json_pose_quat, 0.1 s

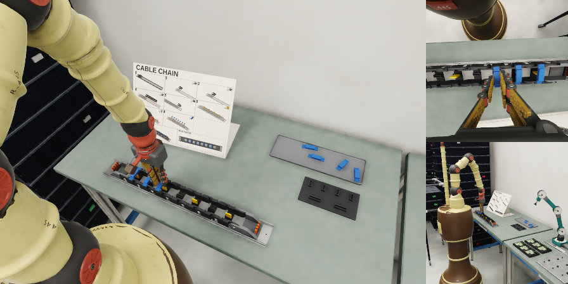R 379 120 73, 0 1 -100, 0 100 1, 15. Base. Camera 37 -313 824, 56 35 -75, 45 -89 -8
{"arm": {"position": [0.379, 0.120, 0.073], "rotation": [0.001, 0.002, 1.000, 0.004], "gripper": 0.015}, "base": [0.000, 0.000, 0.000]}

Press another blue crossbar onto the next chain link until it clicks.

{"arm": {"position": [0.380, 0.118, 0.073], "gripper": 0.007}}
